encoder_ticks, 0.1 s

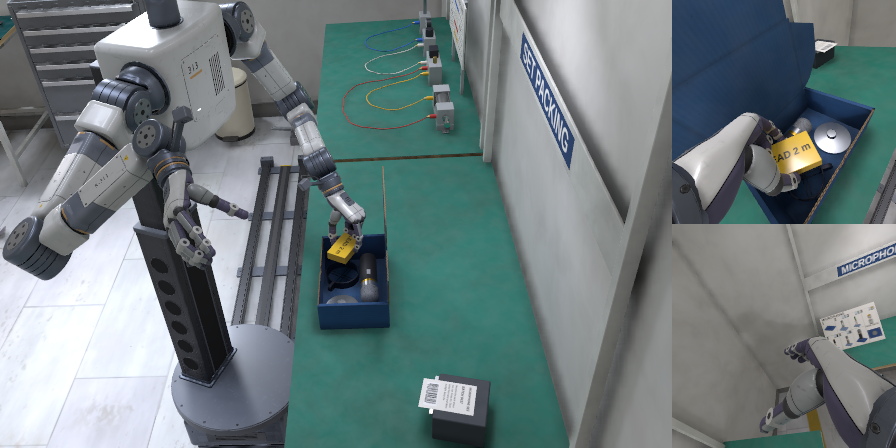R joints -7 65 31 138 22 -93 122, 470 -485 1382, 86 0 -50, 5 -100 8, 96, tips 15 -12 123, 21 106 124, 4 106 125, -13 107 122, -28 104 102. L joints 11 29 -52 107 7 -54 60, 431 40 921, -4 -31 -95, -99 11 0, 32, tips 15 -15 125, 15 -79 125, 6 -45 63, -10 -42 56, -22 -42 51. Torso joints 916. Base. Camera 1020 -1176 2064, -35 70 -62, 92 40 -7
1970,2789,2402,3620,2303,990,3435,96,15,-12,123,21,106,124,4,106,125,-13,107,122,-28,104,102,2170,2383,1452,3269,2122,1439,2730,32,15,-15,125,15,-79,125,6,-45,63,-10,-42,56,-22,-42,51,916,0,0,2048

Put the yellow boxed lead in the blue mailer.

1970,2789,2402,3620,2303,990,3435,96,15,-12,123,21,106,124,4,106,125,-13,107,122,-28,104,102,2166,2380,1452,3256,2117,1451,2730,17,15,-26,123,16,-68,124,6,-45,63,-11,-43,56,-22,-42,51,916,0,0,2048
